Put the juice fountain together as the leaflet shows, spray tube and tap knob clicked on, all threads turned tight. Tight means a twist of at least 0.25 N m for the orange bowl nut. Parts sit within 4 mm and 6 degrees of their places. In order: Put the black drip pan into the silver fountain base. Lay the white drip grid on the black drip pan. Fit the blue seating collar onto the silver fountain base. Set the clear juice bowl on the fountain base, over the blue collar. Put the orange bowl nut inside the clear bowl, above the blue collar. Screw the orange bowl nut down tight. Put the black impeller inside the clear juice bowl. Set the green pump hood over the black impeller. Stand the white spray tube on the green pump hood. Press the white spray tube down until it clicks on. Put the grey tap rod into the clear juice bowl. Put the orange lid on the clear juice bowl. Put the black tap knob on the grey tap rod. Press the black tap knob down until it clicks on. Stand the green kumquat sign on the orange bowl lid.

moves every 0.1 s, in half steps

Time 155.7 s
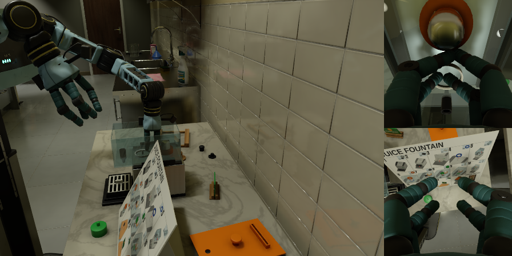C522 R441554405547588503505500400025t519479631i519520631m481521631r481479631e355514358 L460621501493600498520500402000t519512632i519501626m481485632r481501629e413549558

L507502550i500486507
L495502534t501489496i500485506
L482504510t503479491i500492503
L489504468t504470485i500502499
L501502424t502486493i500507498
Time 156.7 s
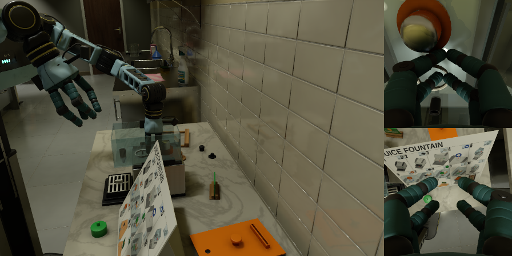C522 R440554404547588503505500400025t519479631i519520631m481521631r481479631e354514358 L462622495493600499520500402000t519506631i519492631m481485632r481501629e415549551

L490500547i500513493
L491500551i500507496
L493500553t500496499i500497501
L502502555i500490505
L507504550i500486506
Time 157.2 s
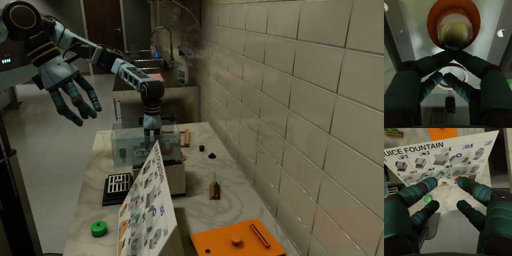C522 R440554405547588503505500400025t519479631i519520631m481521631r481479631e355514358 L460621503493600498519499402000t518513632i519498628m481485632r481501629e413549559

L495502534t502489496i500484506
L481504515t504479492i500490504
L483504487t505472487i500501500
L489500461t502487494i500507498
L496496462t499504502i500508497
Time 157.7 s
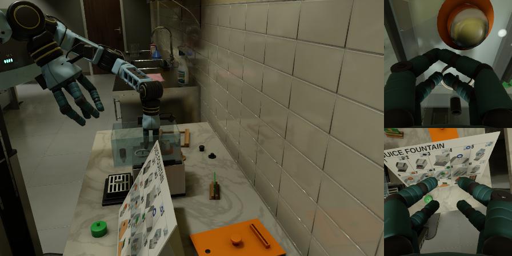C522 R442554406546589502506500400025t519479631i519520631m481521631r481479631e355514358 L458622504493600498520500402000t521495625i519485633m481485632r481501629e413550561

L496496474t498510505
L498498490t498510504i500508497
Lt499507503
hold
hold
